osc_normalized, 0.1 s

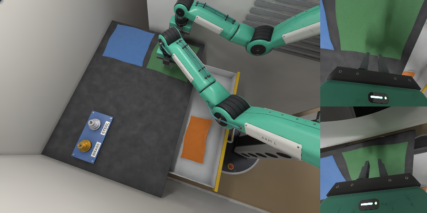R 665 -229 888, 1 -5 -100, -99 -11 0, 26. L 639 -40 886, -1 -5 -100, -99 -10 1, 26. Base. Camera 473 385 1606, 13 -27 -96, -89 -46 0

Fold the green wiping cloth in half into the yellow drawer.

[-0.003, -0.002, -0.019, 0.010, 0.002, 0.000, 0.10, 0.003, 0.003, -0.017, 0.000, 0.000, 0.000, 0.08, 0.000, 0.000, 0.000]
